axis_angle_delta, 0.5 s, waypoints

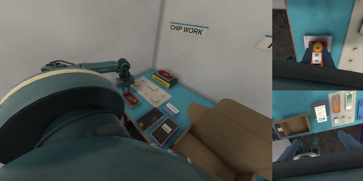R 371 -257 406, 0 0 -100, 0 -100 0, 110. L 312 473 46, 0 0 -100, 98 -22 0, 25. Base. Head 52 44. Camera 80 64 501, 45 57 -69, 79 -62 0

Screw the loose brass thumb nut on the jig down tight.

right position: 0.0 0.1 0.0
left position: 0.1 0.3 -0.1; rotation: 0.00 0.01 -1.00 62.7; gripper: 2.2
base: 0.0 0.0 0.0
head: -0.1 0.0
